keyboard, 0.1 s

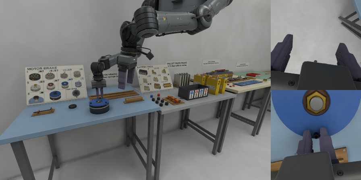R -252 322 847, 0 100 -1, -95 0 -32, 17. L -41 143 545, -11 99 5, 33 -1 94, 82. Base. Camera 1238, 0 31 95, 100 0 0

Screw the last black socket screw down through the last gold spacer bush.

R> x10
